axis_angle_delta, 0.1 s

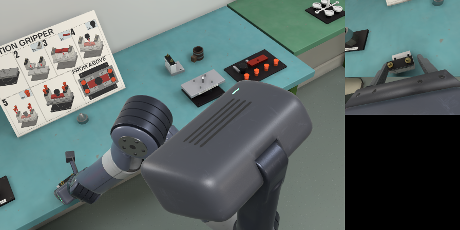R 561 232 31, 70 4 -71, 7 -100 0, 80. Base. Camera -205 353 1030, 57 -38 -73, -63 -77 -9

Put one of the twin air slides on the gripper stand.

position: 0.0 0.0 0.0; rotation: 0.80 -0.55 0.22 0.1; gripper: 4.0
base: 0.0 0.0 0.0
